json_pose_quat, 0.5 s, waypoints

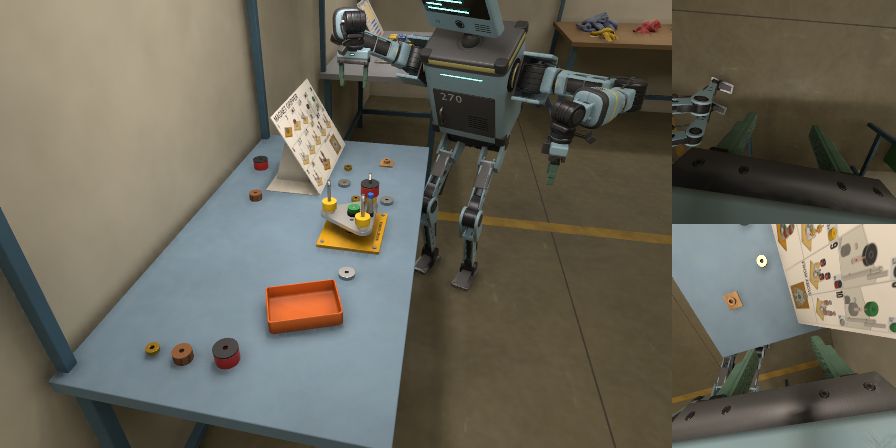R 515 -280 274, 0 -1 -100, 30 -95 1, 74. L 464 442 80, 0 0 -100, 98 22 0, 74. Base. Camera 1924 621 774, -68 -48 -56, -57 82 -1
{"right": {"position": [0.515, -0.280, 0.274], "rotation": [0.004, 0.988, 0.153, -0.002], "gripper": 0.074}, "left": {"position": [0.464, 0.442, 0.080], "rotation": [0.002, 0.625, 0.781, 0.001], "gripper": 0.074}, "base": [0.000, 0.000, 0.000]}

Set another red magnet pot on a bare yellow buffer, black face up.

{"right": {"position": [0.515, -0.279, 0.274]}, "left": {"position": [0.465, 0.442, 0.079]}, "base": [0.003, -0.018, 0.023]}
